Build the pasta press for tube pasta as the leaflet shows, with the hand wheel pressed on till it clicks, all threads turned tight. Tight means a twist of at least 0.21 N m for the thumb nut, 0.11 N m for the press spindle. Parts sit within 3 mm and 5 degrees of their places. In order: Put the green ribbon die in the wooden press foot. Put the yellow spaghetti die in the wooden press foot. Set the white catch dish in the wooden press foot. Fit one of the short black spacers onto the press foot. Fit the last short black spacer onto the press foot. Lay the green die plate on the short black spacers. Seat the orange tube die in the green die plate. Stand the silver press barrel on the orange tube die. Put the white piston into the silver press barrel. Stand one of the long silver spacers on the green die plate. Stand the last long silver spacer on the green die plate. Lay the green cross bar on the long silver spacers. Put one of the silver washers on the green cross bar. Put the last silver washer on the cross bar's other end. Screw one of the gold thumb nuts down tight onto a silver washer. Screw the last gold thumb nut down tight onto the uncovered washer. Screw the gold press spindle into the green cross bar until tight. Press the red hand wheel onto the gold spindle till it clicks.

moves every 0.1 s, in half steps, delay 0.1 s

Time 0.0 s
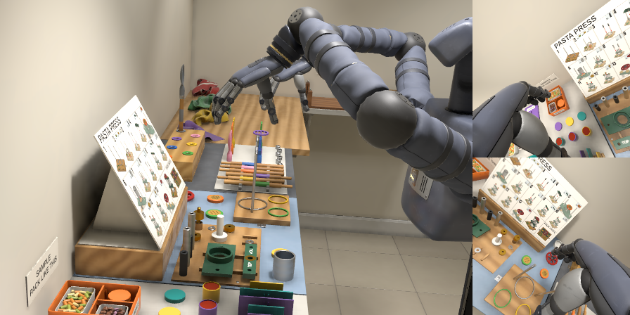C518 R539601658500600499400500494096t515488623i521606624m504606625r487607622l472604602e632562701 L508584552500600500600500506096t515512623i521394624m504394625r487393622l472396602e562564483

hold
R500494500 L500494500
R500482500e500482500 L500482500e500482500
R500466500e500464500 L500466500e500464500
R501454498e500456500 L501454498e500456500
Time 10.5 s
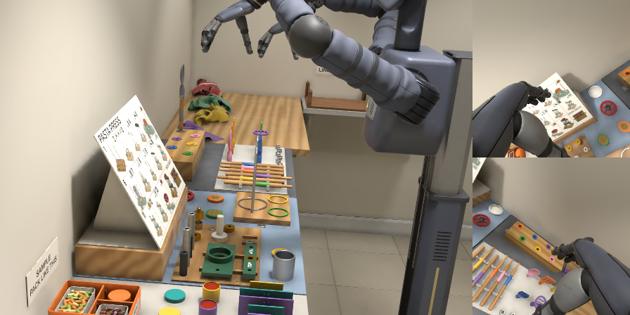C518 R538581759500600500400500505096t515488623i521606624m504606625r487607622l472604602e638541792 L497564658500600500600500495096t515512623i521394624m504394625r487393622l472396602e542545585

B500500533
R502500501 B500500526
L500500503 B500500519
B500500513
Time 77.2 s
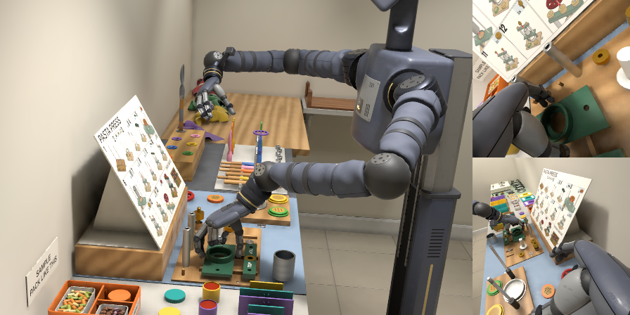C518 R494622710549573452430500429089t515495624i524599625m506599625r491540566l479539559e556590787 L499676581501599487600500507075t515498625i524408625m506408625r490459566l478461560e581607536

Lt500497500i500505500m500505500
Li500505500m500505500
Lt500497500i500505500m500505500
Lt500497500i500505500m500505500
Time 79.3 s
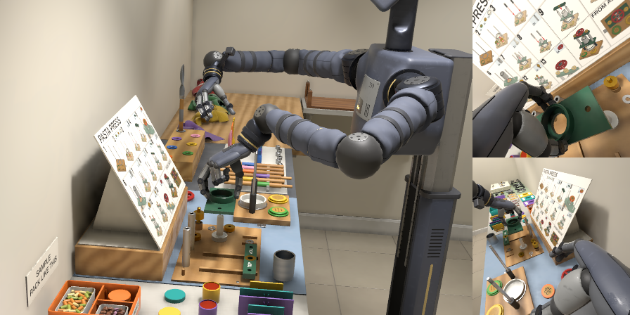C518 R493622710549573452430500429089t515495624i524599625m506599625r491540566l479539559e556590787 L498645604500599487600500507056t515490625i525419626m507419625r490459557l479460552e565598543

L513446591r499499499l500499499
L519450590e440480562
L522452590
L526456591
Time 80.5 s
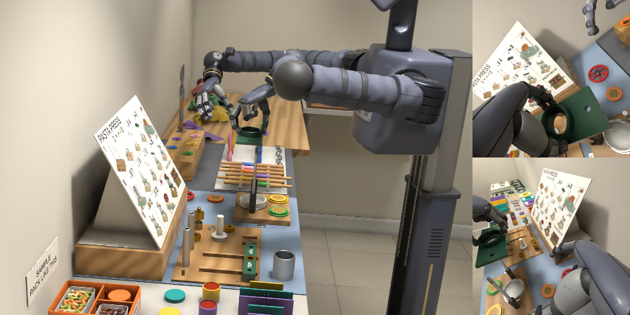C518 R493622710549573452430500429089t515495624i524599625m506599625r491540566l479539559e556590787 L516620662500599486600501506056t515490625i525419626m507419625r490457556l478459551e535568592

L521518526
L507512508
hold
L500498500
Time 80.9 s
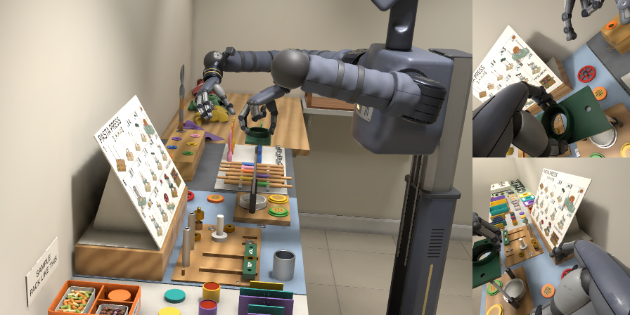C518 R493622710549573452430500429089t515495624i524599625m506599625r491540566l479539559e556590787 L522623672500599486600501507056t515490625i525419626m507419625r490457556l478459551e534566601

L502498501
hold
hold
L498498499501498498500
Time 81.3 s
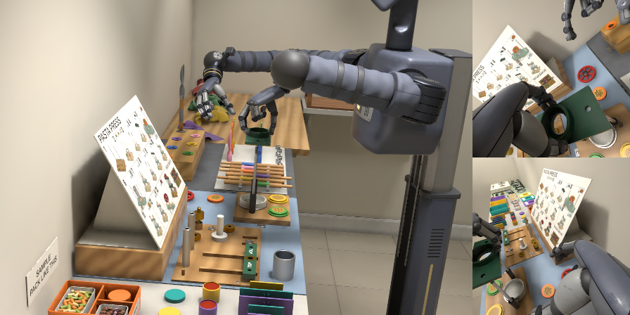C518 R494622710549573452430500429089t515495624i524599625m506599625r491540566l479539559e556590787 L522623672500599486600501507056t515490625i525419626m507419625r490457556l478459551e534566601

L497500498
L497508498
L500514500
L501516498
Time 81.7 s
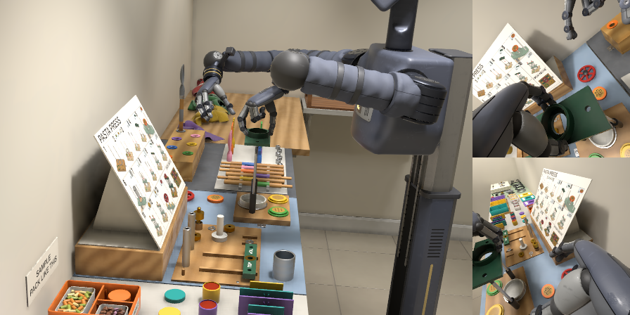C518 R494622710549573452430500429089t515495624i524599625m506599625r491540566l479539559e556590787 L522624672501599487600500508056t515490625i525419626m507419625r490457556l478459551e534567601

L501516498
L500516500
L502518501
L500518500t504462491i497520496r500499500l500499500
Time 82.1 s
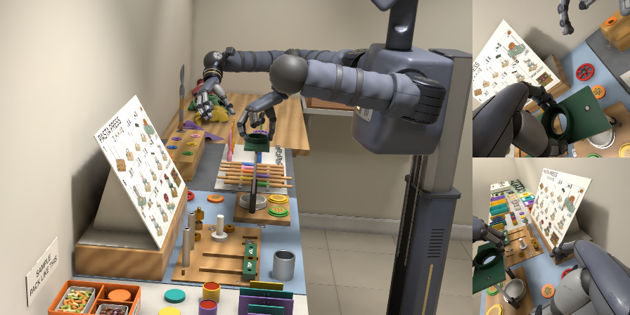C518 R494622710549573452430500429089t515495624i524599625m506599625r491540566l479539559e556590787 L522628672501599487600500507056t515490625i525419626m507419625r490457556l478459551e534569601

L500516500
hold
hold
hold
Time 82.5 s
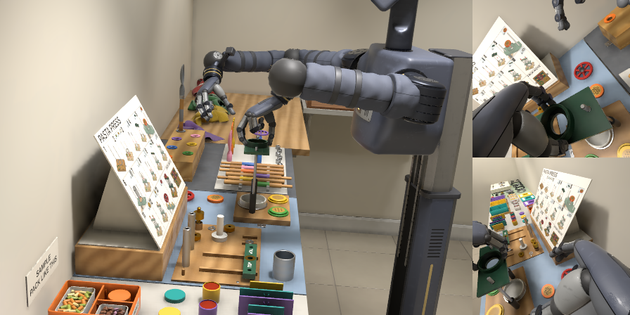C518 R494622710549573452430500429089t515495624i524599625m506599625r491540566l479539559e556590787 L522632672501599486600500507056t516490625i524419625m507420625r490457556l478458551e533571601

L501514498
L502532497
L502554497e497524500
L501566498e496532502
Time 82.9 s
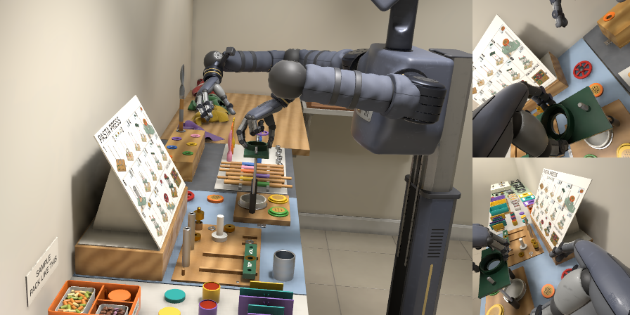C518 R494622710549573452430500429089t515495624i524599625m506599625r491540566l479539559e556590787 L522635672501599486600500507056t516490625i524419625m507420625r490457556l478458551e533573601

L501572498e498540506
Re502500501 L503574500e497540508
L503568500e500540507
L501558498e501536506
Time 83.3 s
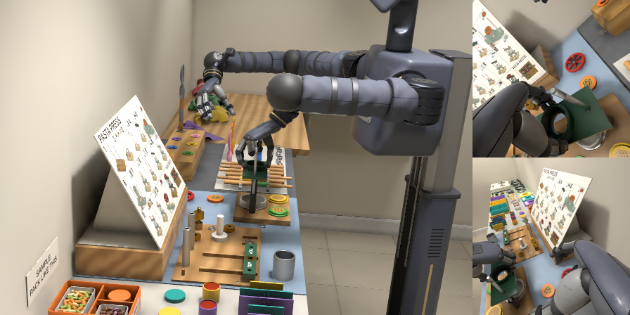C518 R494623710549573452430501429089t515495624i524599625m506599625r491540566l479539559e556591787 L522651672501599486600500507056t516490625i524419625m507420625r490457556l478458551e533581603

L501546498e502538501
L503528500e501528498
L501512498e501514496
hold
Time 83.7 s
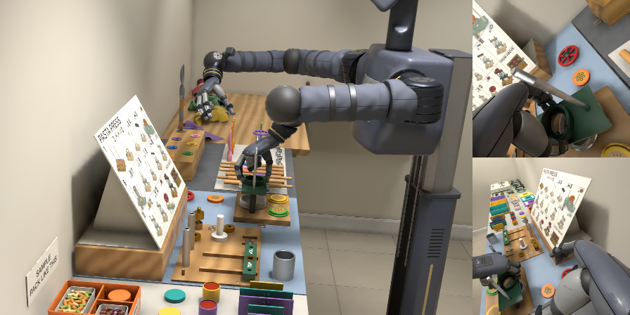C518 R494622710549573452430500429089t515495624i524599625m506599625r491540566l479539559e556590787 L522661672501599487600500507056t516490625i524419625m507420625r490457556l478458551e533589604

hold
hold
R499512492503498502500t500505500i500495500m500495500 Lt502471495i499515498m499514497
R499524484505498506500t500509500i500492500m500493500 Lt500490499i500505499m500505499
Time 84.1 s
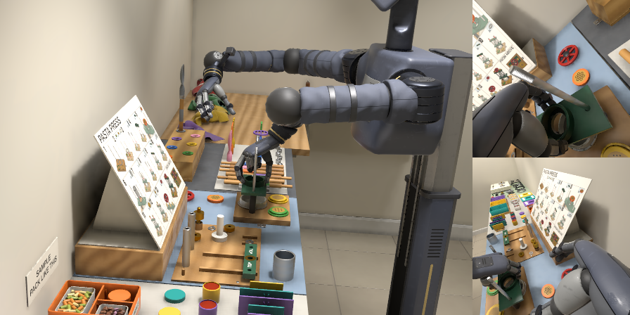C518 R494622710549573452430500429089t515495624i524599625m506599625r491540566l479539559e556590787 L522661672501599487600500507056t516490625i524419625m507420625r490457556l478458551e533589604

R501536476510494513500t500509501i500496500m500496500 L501500498t500501500i500499500m500499500
R503546470517490518500t500503500i500498500m500497500 L503496500t500502500i500498500m500498500
R501552466520490520500t500503500i500495500m500495500 L501482498t500503500i499497500m500497500
R502554464520488523500t500510500i500494500m500494500r499500499l500500499 L500464500t500503500i499496500m500496500
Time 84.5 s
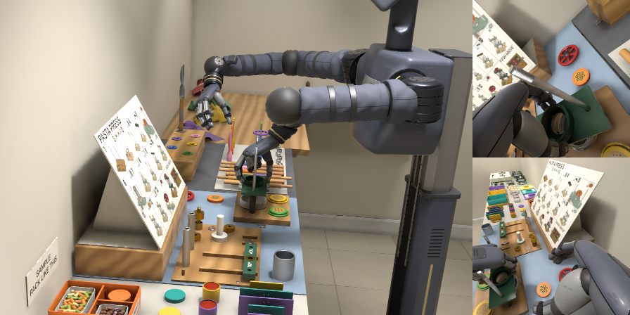C518 R493630706544581460433500426074t515504625i523592625m506593625r491540566l479539559e554591786 L522661672501599486600500507061t515493625i524417625m506417625r490457556l478458551e533589604

R504552465521488526500t500502500i500497500m500497500r499500501l500500501 L500436500t500506500i500492500m500493500r500502503l501502503
R503554467519488527500t500508500i500496500m500496500r499500500l500501500 L501416496t500503500i500495500r500501503l501503504e498452486
R502554468519488527500t500497500i501500500m500499500r500500501l500500501 L503404487m500497500r500502506l500501503e501444478
R504556468518488526500i500501500m500501500 L503404477t500499500r500501504l500500502e504444468
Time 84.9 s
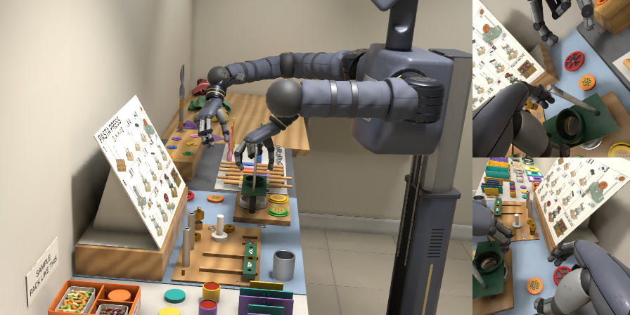C518 R493643699530592477440500420062t515510625i523587625m506587625r490540566l479539560e551593783 L522648671501599487600500508072t515498625i524410625m506411625r490458558l478460554e533582602

R504556468517488528500m500501500 L504424455500498500500l501500502e509452449
R503558470517490528500m500501500e485506486 L507450435500496500500r500500502l501500502
R503560472517490528500 L510482414500492500500r500500502
R503558472517488528500 L511510403500490500500r500500502l500500502
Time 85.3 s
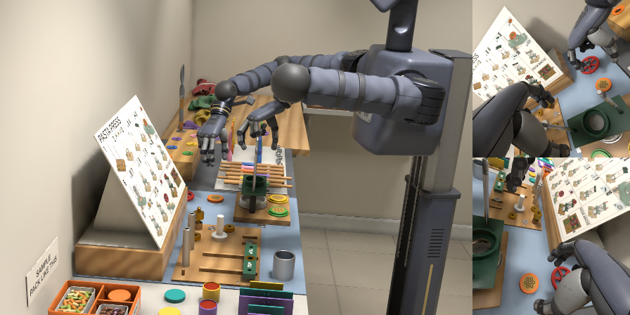C518 R493654693514598490447499415065t515507625i524587625m506587625r490540566l479539560e547596779 L523632664501599487600500508072t515497625i524410625m506410625r490459562l478460556e535572591

R504560478515488527500 L514530400500488497500r500500502
R504554485512490524500 L514536403498486499500l500500502
R503544492506494515500 L515538405500486500500r500500501e539516416
R501534496502498507500 L515538405498488499500e546514414
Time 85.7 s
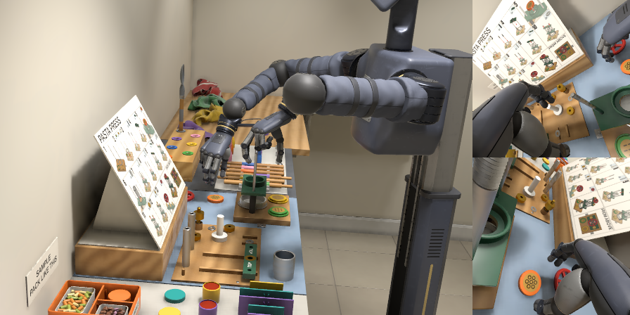C518 R493669688493600503455499411066t515507625i523588625m506587625r490540566l479539560e545600776 L526636640502599487598500518072t515497625i524410625m506410625r490459565l478460558e541575572

R500520500 L516536404497488500500l501501501e552516416
L517538402499486502500e560520418
L516538404500486500500e569520420
R500498500 L516536404498486499500e574514426
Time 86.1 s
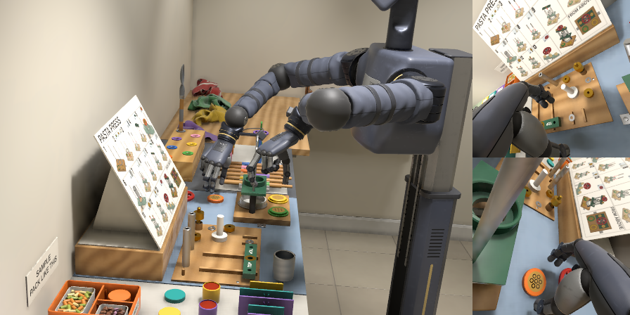C518 R493674688490599504456499410066t515507625i523588625m506587625r490540566l479539560e545602775 L529645619503599487596500527072t515497625i524410625m506410625r490459566l479461560e553579553

L517534402498488499500e585510429
L517532402500488500500e592510432
L517530402500486500500e601512441
L517532402500488500500e602508449
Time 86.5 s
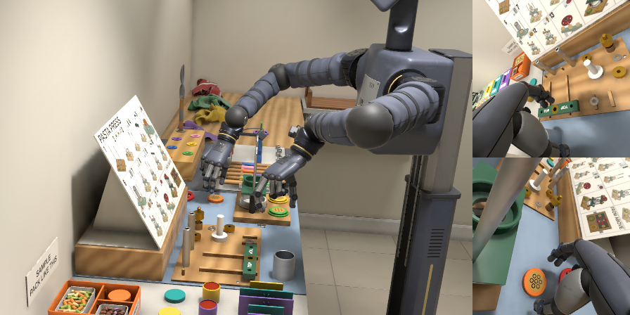C518 R493673688490599504456499410066t515507625i523588625m506587625r490540566l479539560e545603775 L533652597505599488593500537072t515497625i524410625m506410625r490459566l479461560e572581537

L518532408499490502500
L515530418499494502500
L509530442498496499500
L506526466
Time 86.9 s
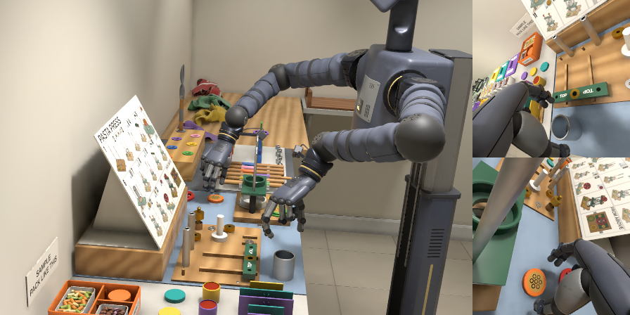C518 R493673687490599504456499410066t515507625i523588625m506587625r490540566l479539560e545603775 L537659577506599488590500544072t515497625i524410625m506410625r490459566l479461560e594584527

L503514487500500500500
hold
hold
hold
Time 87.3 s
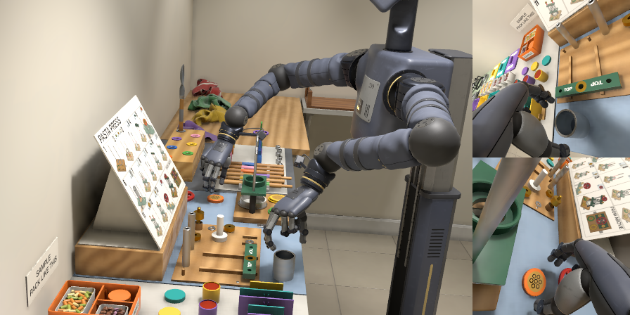C518 R493673688490599504456499410066t515507625i523588625m506587625r490540566l479539560e545603775 L538663572506599488590500544072t515497625i524410625m506410625r490459566l479461560e598584526

R501512498
R501526498
R502536501
R500538500
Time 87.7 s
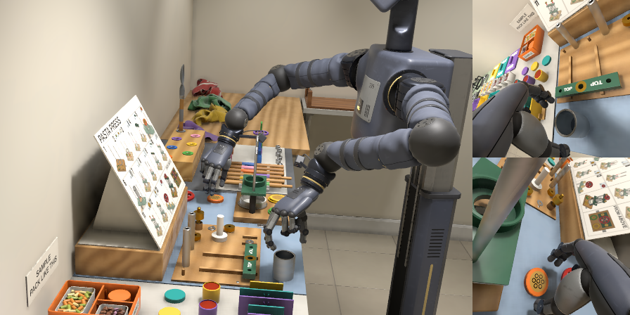C518 R494676687490599504456499410066t515507625i523588625m506587625r490540566l479539560e545604774 L538663572506599488590500544072t515497625i524410625m506410625r490459566l479461560e598584526

R500532500 L500500500
R500522500
R500512500
hold
